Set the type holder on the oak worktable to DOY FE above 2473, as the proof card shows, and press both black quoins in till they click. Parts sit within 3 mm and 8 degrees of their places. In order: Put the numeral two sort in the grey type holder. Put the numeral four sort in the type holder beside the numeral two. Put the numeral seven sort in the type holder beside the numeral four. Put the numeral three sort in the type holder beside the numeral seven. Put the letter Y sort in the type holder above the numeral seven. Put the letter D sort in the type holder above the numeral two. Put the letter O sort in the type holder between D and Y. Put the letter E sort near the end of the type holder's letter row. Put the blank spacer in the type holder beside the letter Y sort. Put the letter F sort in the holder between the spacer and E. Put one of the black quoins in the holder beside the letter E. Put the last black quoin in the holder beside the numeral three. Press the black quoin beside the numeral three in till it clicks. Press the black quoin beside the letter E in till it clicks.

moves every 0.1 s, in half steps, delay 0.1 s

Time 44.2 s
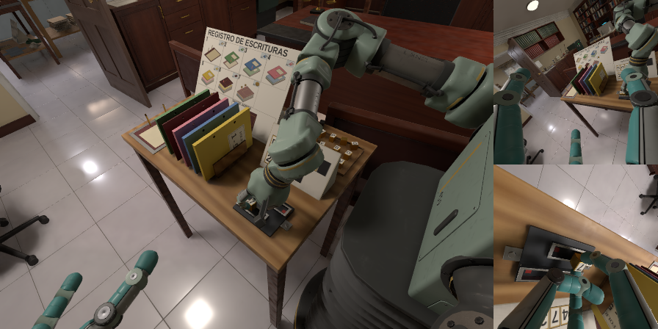C547 R494629334464592517439463570027t500528603i516508648m484509648e543553384 L448560274507507599600503493142t500582647i571459647m429459647e483612203

R504508501
hold
R504504501502500498500
R500504500507500493500
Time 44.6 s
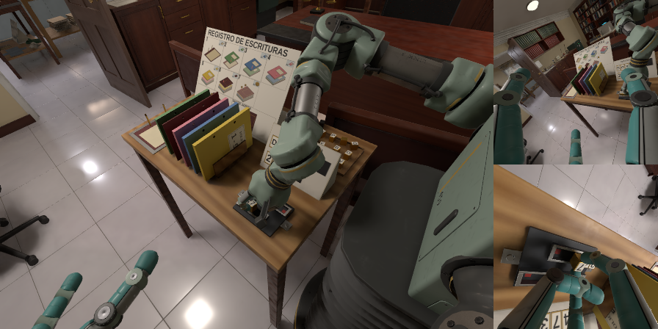C547 R494631334464592517439463570027t500528603i516508648m484509648e543554385 L448560274507507599600503493142t500582647i571459647m429459647e483612203

R498508498514500488500
R495508497520500483500
R495508497518500485500
hold
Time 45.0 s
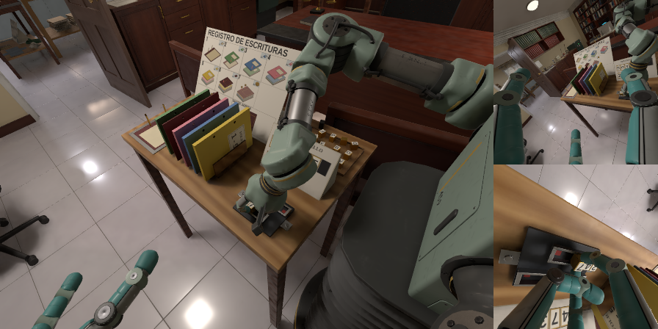C547 R493633334472592526436462567027t500528603i516508648m484509648e539552377 L448560274507507599600503493142t500582647i571459647m429459647e483612203

hold
hold
hold
hold
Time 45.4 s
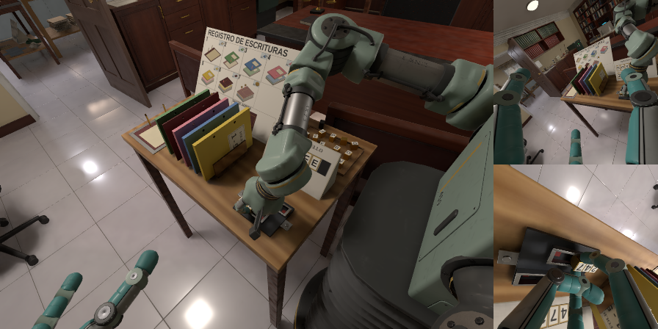C547 R493633334473592528435462566026t500528603i516508647m484508648e539552376 L448560274507507599600503493142t500582647i571459647m429459647e483612203

Rt500500499i503502500m497502500
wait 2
Rt500500501i503502500m497502500
Rt500500501i503502500m497502500
Ri502502499
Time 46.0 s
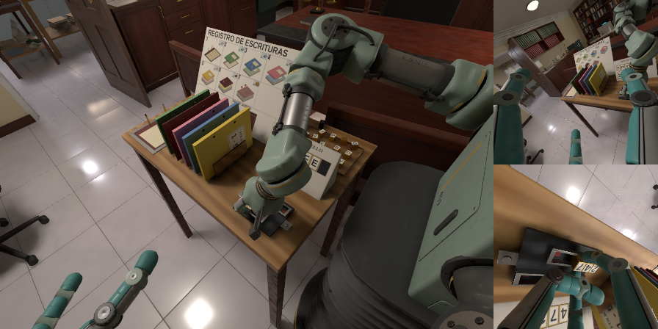C547 R493633334473592528435462566032t500528602i520510647m481511647e539552376 L448560274507507599600503493142t500582647i571459647m429459647e483612203

Rt500500499i501502499m499501499
hold
hold
Rt500500501
Rt500500501
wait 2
